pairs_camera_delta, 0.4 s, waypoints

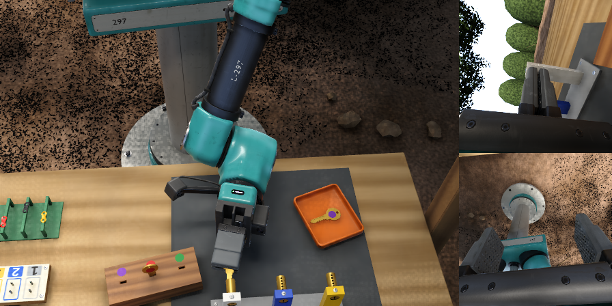R -273 -224 740, 0 60 80, -98 14 -10, 94. L -5 154 764, -19 78 -59, 0 60 80, 2. Camera 793, 0 -60 -80

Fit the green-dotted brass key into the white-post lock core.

R: position x=+0 y=+0 z=+0 | L: position x=+1 y=+9 z=-7 rotation rx=+0.2 ry=+0.0 rz=+0.0 grip=-2
